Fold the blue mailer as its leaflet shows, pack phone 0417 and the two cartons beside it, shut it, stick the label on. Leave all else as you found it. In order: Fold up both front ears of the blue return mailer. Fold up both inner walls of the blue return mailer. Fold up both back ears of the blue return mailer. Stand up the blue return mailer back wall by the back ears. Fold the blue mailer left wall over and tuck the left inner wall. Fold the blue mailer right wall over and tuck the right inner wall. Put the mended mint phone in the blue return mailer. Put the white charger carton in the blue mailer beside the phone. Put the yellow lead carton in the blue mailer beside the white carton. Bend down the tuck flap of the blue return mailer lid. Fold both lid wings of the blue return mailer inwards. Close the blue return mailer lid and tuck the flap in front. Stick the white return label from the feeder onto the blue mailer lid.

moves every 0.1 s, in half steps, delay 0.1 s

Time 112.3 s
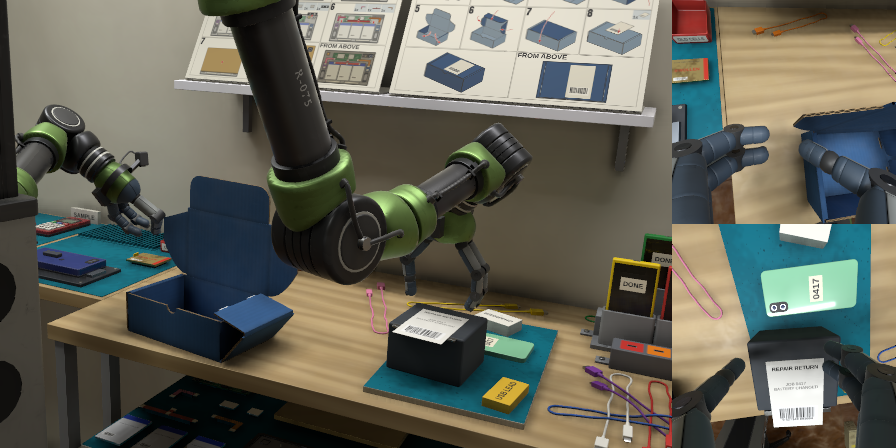C515 R544598518503600504587499451085t500448646i512551647m488550647e497557448 L419592569542583537575491434028t500523629i512478630m488478631e381564475

R386496446500504500500t500512488i500488490m500487486 L502502496
R384498447t500510488i500490489m500493491 L512512490504494505500
R386500446500504500500t500508499i500494499m500496500 L525526480506488508500
R387502448t500502497i500499497m500499497 L534536472510484510500
R389502449501504502500t500504498i500498499m500497498 L539540468512484511500
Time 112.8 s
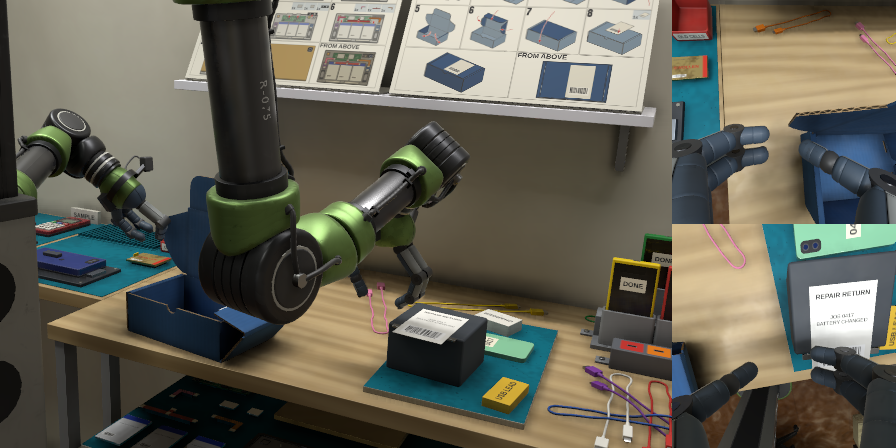C515 R517597506503600504585499448052t500466636i512535638m488534637e480563432 L421595567539583540577495437028t500523629i512478630m488478631e380563472

R394502455504502505500t500513493i500490495m500490495 L540540467512482511500
R403504463508502506500t500500496i500500496m500500497 L542540469512482511500
R417506480514500511500t500502499i500499499m500498499 L536542471510484510500
R431510497521498516500t500495499i500501497m500502499 L531544475509488508500
R446514516529496520500t500496499i500501497m500503499 L522546482507492505500
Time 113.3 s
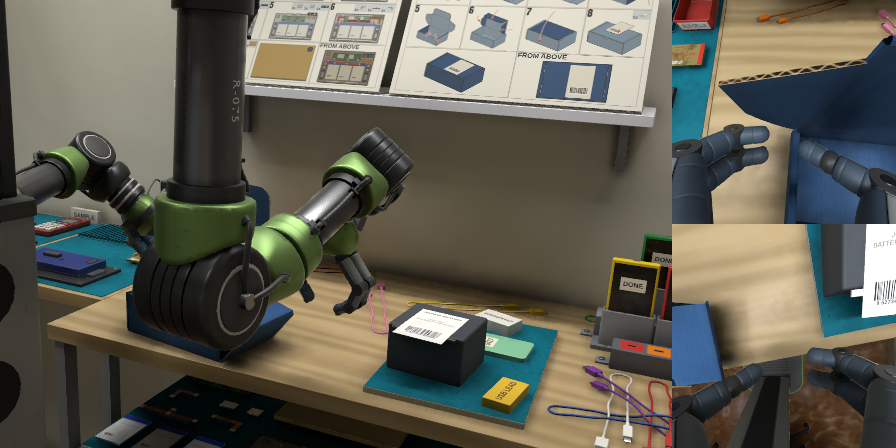C515 R498598499500600508585504447043t500470631i512531634m488529632e467564415 L429603562527582550584505446028t500523629i512478630m488478631e373561461

R456518528535496523500 L515548490
R464518535536494525500t500498499 L509546495502500499500
R468518539537494526500 L504544499500502497500
R469518541540494527500 L503540500499504496500
R469520541540494527500 L501538502499504496500
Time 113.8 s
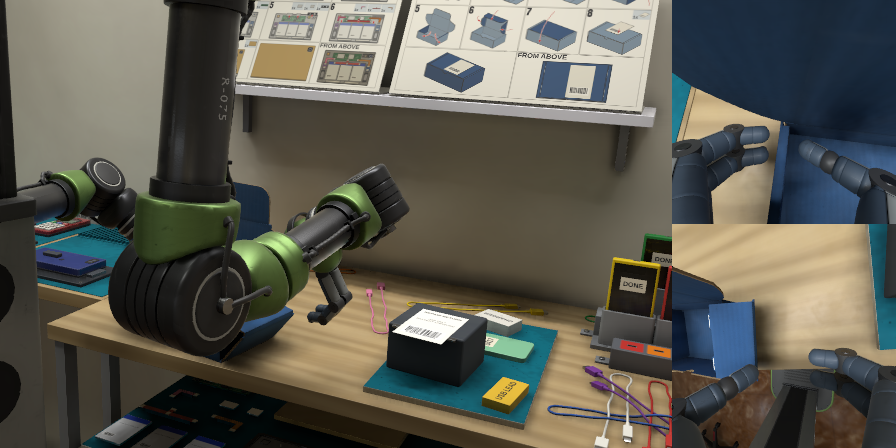C515 R487602506482593532583532455048t500467629i512532631m488532631e463563410 L432614560524581553586508449028t500523629i512478630m488478631e370560460

R469520538539494525500 L500526500499502496500
R471522534535494523500
R474524529529494520500
R475528523525494515500
R478530518521494514500
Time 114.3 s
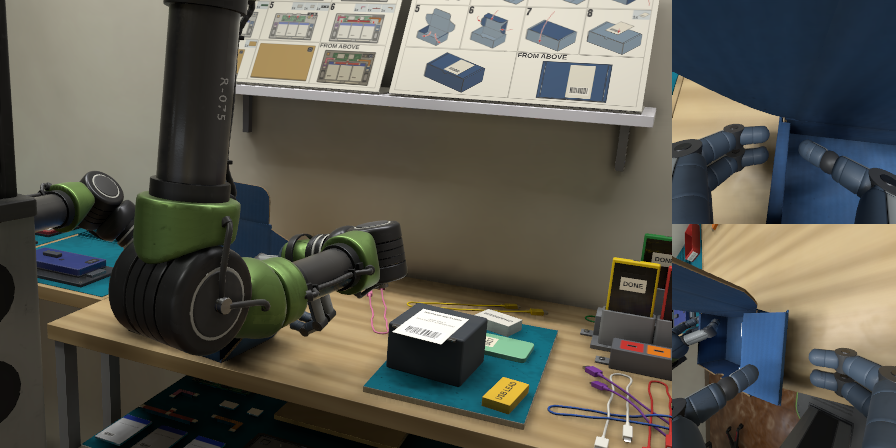C515 R481606514465577553578555470048t500467629i512532631m488532631e463563410 L432618560527581552585506448028t500523629i512478630m488478631e371560460

R479532512519494510500
R480532511516494510500
R482530510515496509500
R487520506511496507500
hold
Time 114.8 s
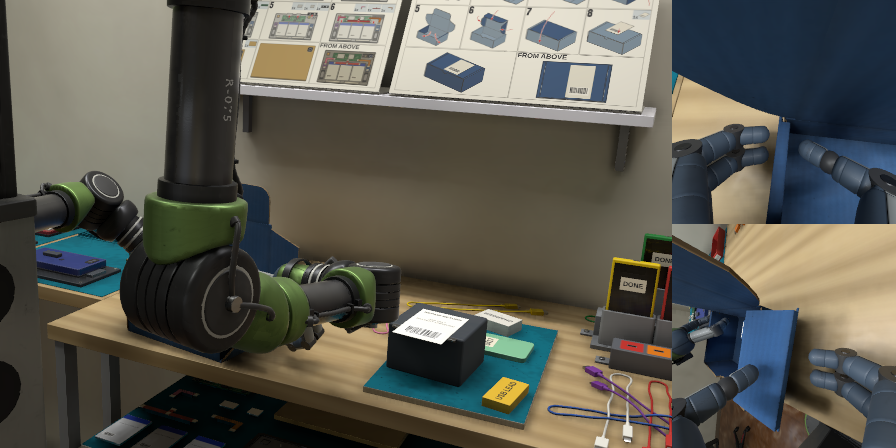C515 R477612517458568560574564480048t500467629i512532631m488532631e465563413 L432618560527581552585506448028t500523629i512478630m488478631e371560460

R497502500
hold
R499500498
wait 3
L497498497
L497496497
hold
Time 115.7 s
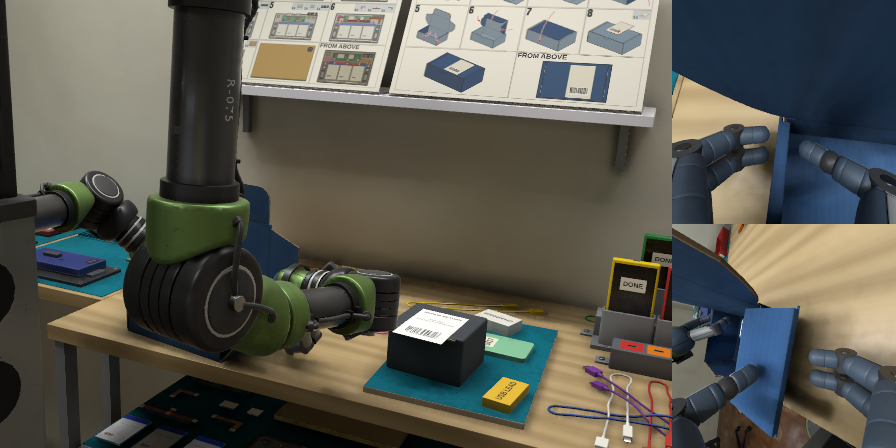C515 R476613518456566561573566483048t500467629i512532631m488532631e465564413 L432618560527581552585506448028t500523629i512478630m488478631e371560460

hold
hold
R497500500t500502500i500497500m500497500 Lt500498500i500502500m500503500
R494500502i500499500m500498500 Lt500495500i500504500m500505500
R493500504t500507498i500495499m500495499 Li500504500m500505500
R493500504t500501500i500499500m500499500 Lt500495500i500504500m500505500
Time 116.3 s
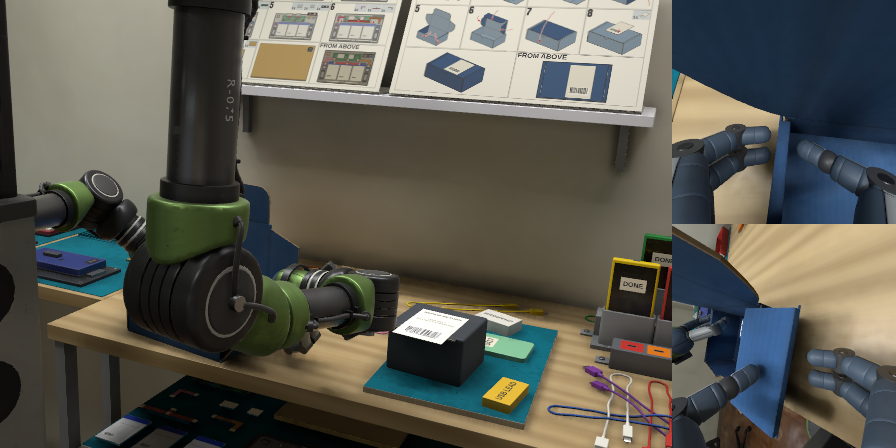C515 R476614518456566561573566483045t500468629i512530631m488531631e465564413 L432617560527581552585506448024t500521629i512479630m488480631e371560460

R493500504500502500500t500506498i500495499m500495499 Lt500495500i500504500m500505500
R493500504t500511495i500491497m500491497 L499500498t500495500i500504500m500505500
R491502502t500513495i500490497m500490497 L499502498t500495500i500504500m500505500
R493500504t500497502i500501501m500501501 Lt500495500i500504500m500505500
R488498507501502494500t500492505i500504502 L499504498t500495501i500504501m500500499
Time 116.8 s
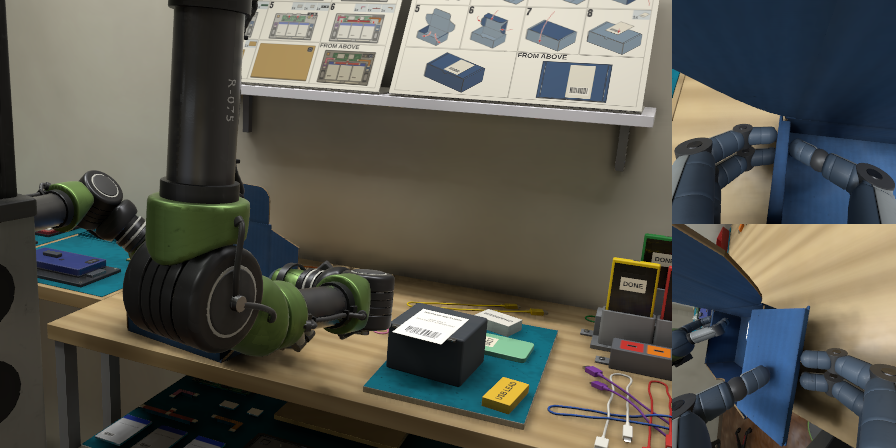C515 R474614519457566562573566482027t500479625i512524629m488521628e465564413 L432618560527581552585506448009t500513629i512486630m488487631e371560460

R481494515503504487500t500490505 L502504499t500501500i500504500m500500499
R476490525504506479500t500493504 Lt500498498i500501499m500503498
R474488532503508475500t500496502i500502501 Lt500493495i500505497m500508497
R474492537503512469500i500501501 L499502498t500488492i500508495m500511495
R476498537502516465500t500502499 Lt500488492i500509495m500511495
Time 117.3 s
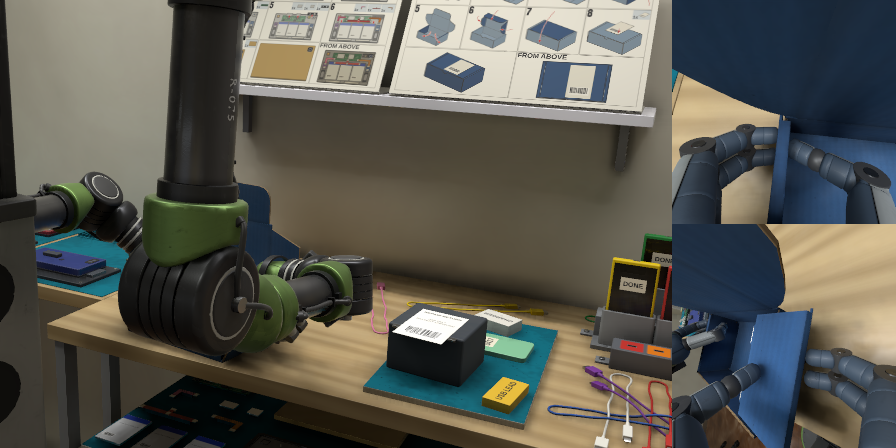C515 R471612524467569564580557480042t500469631i512529631m488526630e465563410 L432618560527581552585506448005t500510628i512488630m488489630e371560460

R481506534502520462500t500503498i500499500
R487510529504520461500
R493516524504522461500t500502499i500498499
R501518520504522461500 Lm500510496
R504518517504524461500
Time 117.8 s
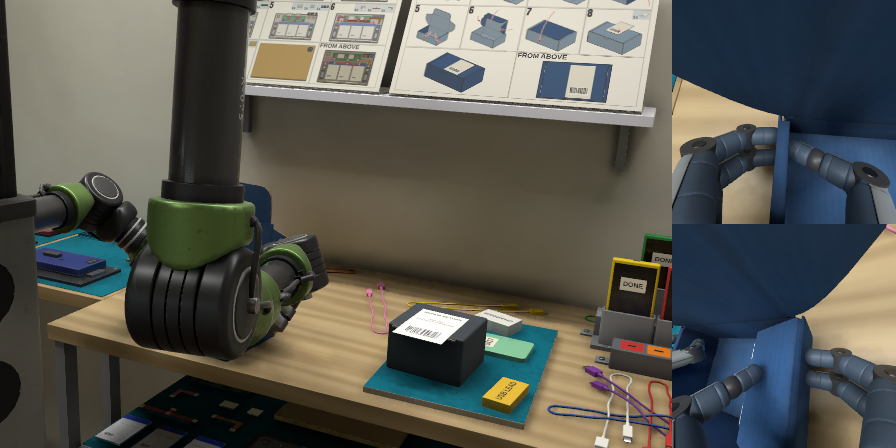C515 R468615530496574567589533468039t500471629i512528631m488527630e467562405 L432618560527581552585506448004t500510628i512488629m488489630e371560460

R507516515502524462500
R506516513502526462500
R506512513502526465500
R503506510504518476500i500499500
hold
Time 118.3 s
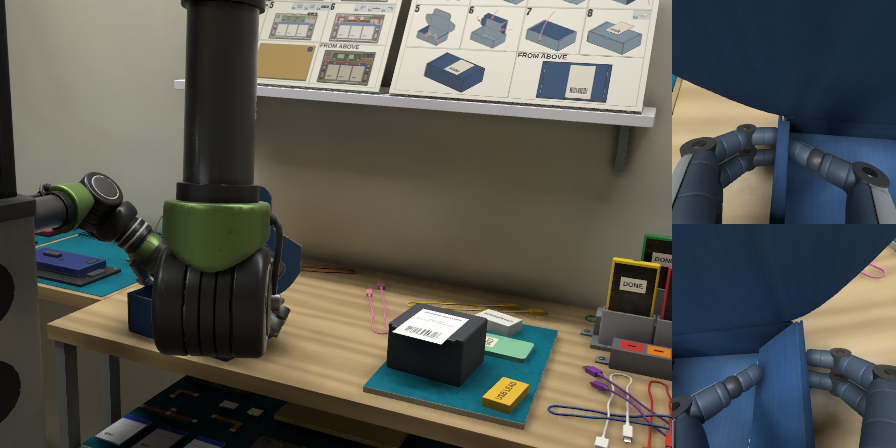C515 R471618533528570566587509452039t500472629i512528631m488527630e472562404 L432618560527581552585506448004t500510628i512488629m488489630e371560460

Rt500501500
hold
hold
R502500499502498496500t500504499i500497499m500497499
R503500497t500510495i500492497m500492497
R505500496502496493500t500515492i500488495m500488495
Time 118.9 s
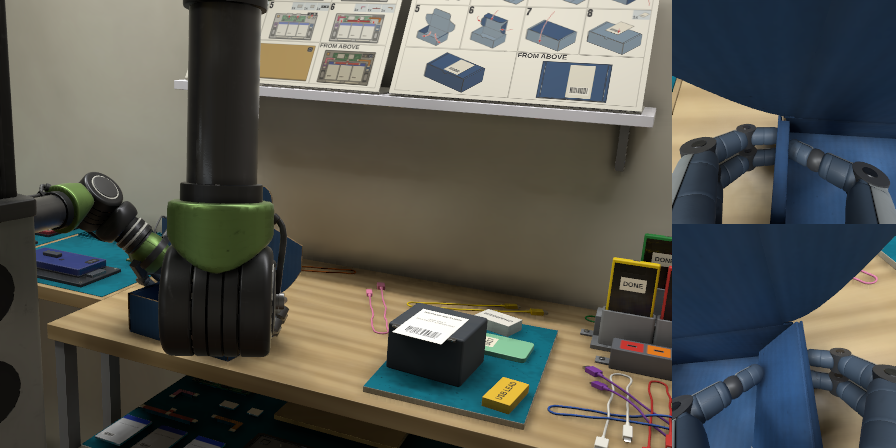C515 R471618534532568566587507451038t500472629i512527631m488527631e472562404 L432618560527581552585506448004t500510628i512488629m488489630e371560460

R506500495502496493500t500513493i500489496m500489496
R506500498t500510496i500489497m500489497
R506500498t500507498i500491497m500490497
R506500498t500506499i500491497m500491497
R505502496m500492497
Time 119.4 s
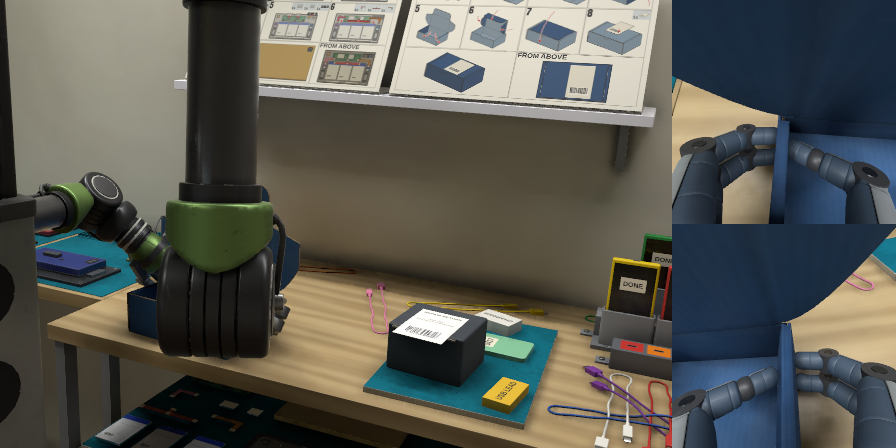C515 R472618533533566568588504453011t500488622i512516627m488516627e472562403 L432618560527581552585506448004t500510628i512488629m488489630e371560460

R503502497499502498500t500508498i500488496m500488497
R505502496
R504504499500504497500t500507499i500490497
R503506500500504497500t500506500i500492497m500492498
R500510500499504496500t500503501i500495498m500495499
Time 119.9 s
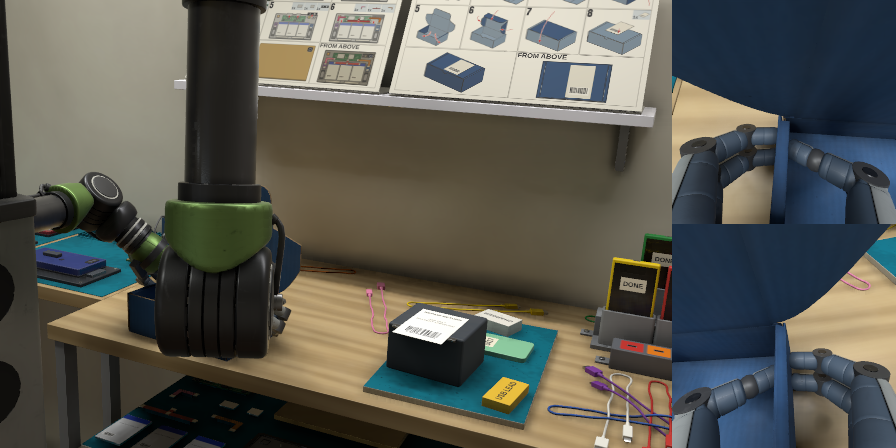C515 R474619533535566567588503452005t500490625i512512628m488512628e472562403 L432618560527581552585506448004t500510628i512488629m488489630e371560460

R499512498497504497500t500500502i500497499m500497500
R500516500497504497500t500498503i500498500m500498500
R500518500496504498500t500497503i500499500m500499500 Li500510495
R500516500499504498500t500497501i500501500m500501500
Ri500501500
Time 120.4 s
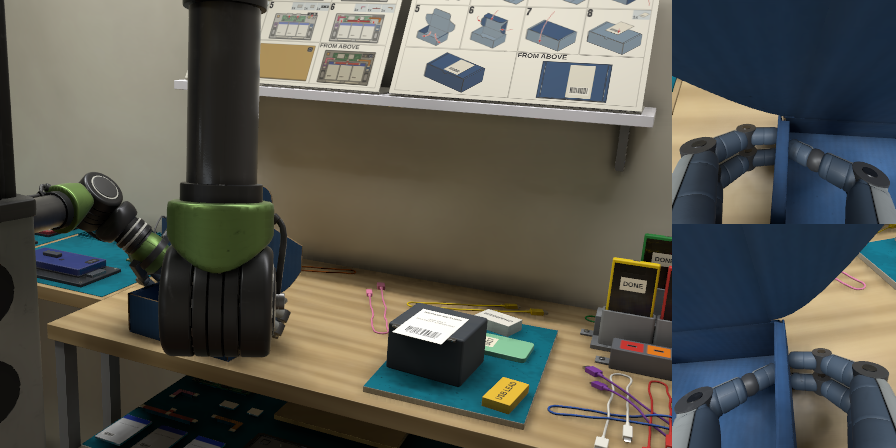C515 R474620533538566565586501449007t500488628i512512629m488512629e473562404 L432618560527581552585506448004t500510628i512488630m488489630e371560460

Rt500498500
Rt500501500i500500501m500500501
Rt500498501i500502502m500502502
hold
R502508499502502496500t500504501
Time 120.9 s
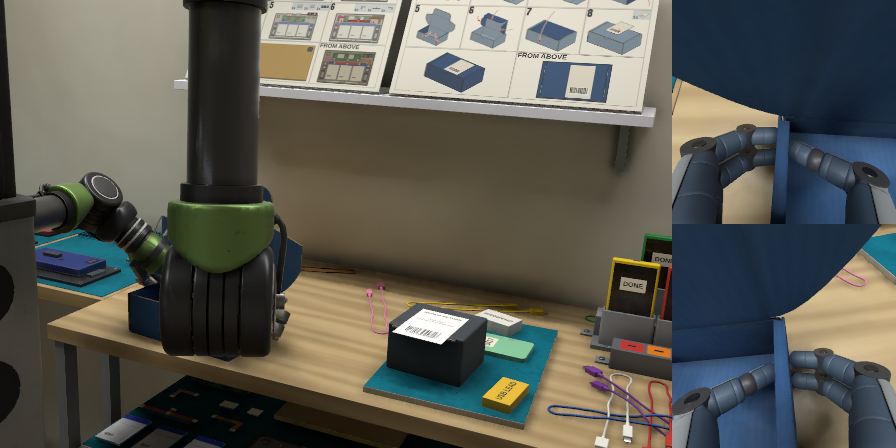C515 R474621533538567564586501449012t500485629i512514630m488514630e473562405 L432618560527581552585506448004t500510628i512488630m488489630e371560460

Rt500505500
R504506499t500505500
Rt500502499i500498499m500498499
R504504499503504495500t500507495i500493497m500493497
Rt500514489i500488494m500488494
R503506497502502496500t500519484i500485491m500486491
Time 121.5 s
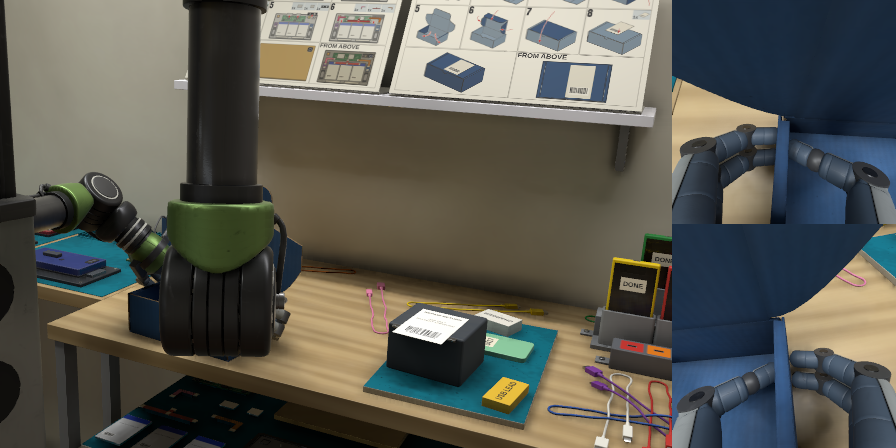C515 R474621533538567564586500449008t500488630i512513630m488513630e473562405 L432618560527581552585506448004t500510628i512488630m488489630e371560460

R502508499t500517486i500487492m500487492
R502510499t500518487i500486492m500486492
R502514499t500517487
R502518499
R502520499
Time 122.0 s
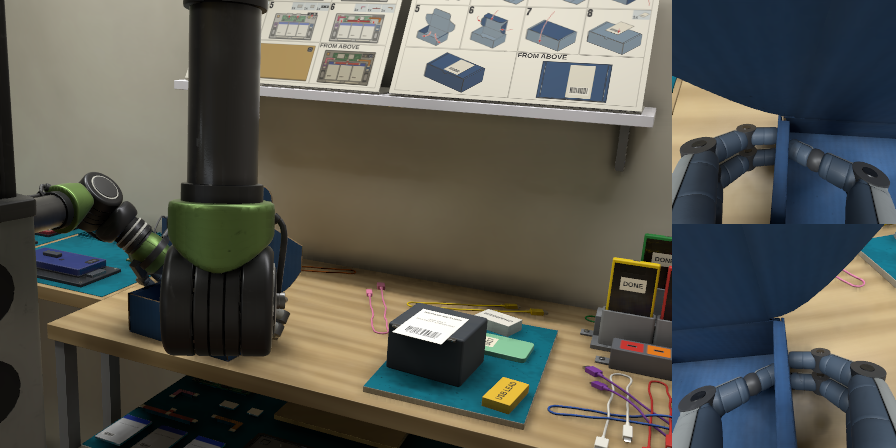C515 R474621533539567564586500448003t500491628i512511629m488511629e473562405 L432618560527581552585506448004t500510628i512488630m488489630e371560460

R502522499
hold
hold
hold
R503524497t500509494i500493497m500493497 Lt500490494i500510494
Rt500500501i500499500m500499500
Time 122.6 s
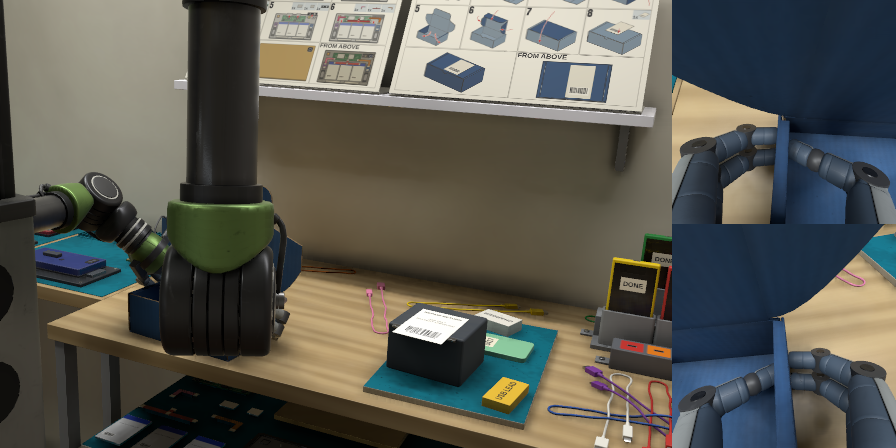C515 R474621533539567563586500448004t500491628i512511629m488511629e473563405 L432618560527581553585506448004t500510628i512488630m488489630e371560460

R503526497t500498500i500501500m500501500
R502526499t500497500i500503500m500503500
R502526499503502495500
R503526500
R503528500
